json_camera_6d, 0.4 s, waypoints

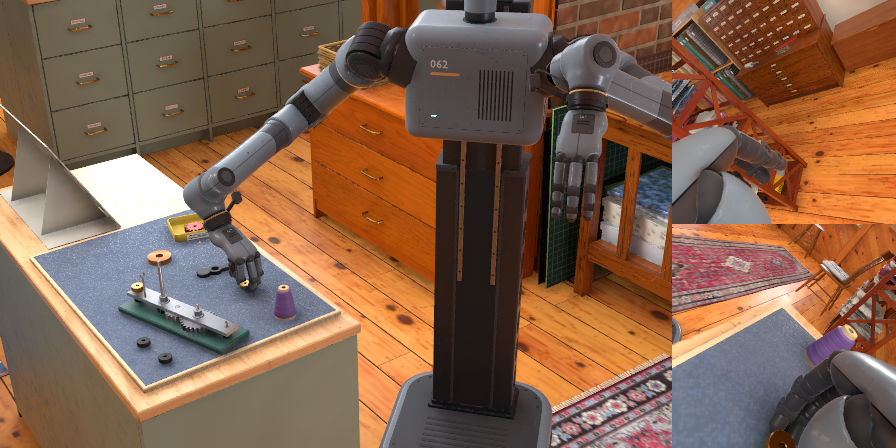R -201 129 2109, 3 89 45, 70 30 -65, 21, tips 17 26 123, 25 63 124, 6 64 125, -13 40 67. L 372 -46 1517, 4 89 45, 28 -44 85, 96, tips 17 13 122, 29 -106 123, 6 -107 125, -18 -107 121. Base. Camera 1094, -3 -89 -45
{"right": {"position": [-0.201, 0.129, 2.109], "rotation": [0.712, -0.339, 0.615, 0.701, 0.303, -0.645], "gripper": 0.021, "thumb": [0.017, 0.026, 0.123], "index": [0.025, 0.063, 0.124], "middle": [0.006, 0.064, 0.125], "ring": [-0.013, 0.040, 0.067]}, "left": {"position": [0.372, -0.046, 1.517], "rotation": [-0.959, -0.093, 0.267, 0.280, -0.445, 0.851], "gripper": 0.096, "thumb": [0.017, 0.013, 0.122], "index": [0.029, -0.106, 0.123], "middle": [0.006, -0.107, 0.125], "ring": [-0.018, -0.107, 0.121]}, "base": [0.000, 0.000, 0.000]}

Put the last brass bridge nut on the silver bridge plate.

{"right": {"position": [-0.201, 0.129, 2.109], "rotation": [0.712, -0.339, 0.615, 0.701, 0.303, -0.645], "gripper": 0.004, "thumb": [0.018, 0.044, 0.118], "index": [0.024, 0.054, 0.122], "middle": [0.006, 0.054, 0.122], "ring": [-0.013, 0.040, 0.061]}, "left": {"position": [0.372, -0.046, 1.517], "rotation": [-0.959, -0.093, 0.267, 0.280, -0.445, 0.851], "gripper": 0.096, "thumb": [0.017, 0.013, 0.122], "index": [0.029, -0.106, 0.123], "middle": [0.006, -0.107, 0.125], "ring": [-0.018, -0.107, 0.121]}, "base": [0.000, 0.000, 0.000]}
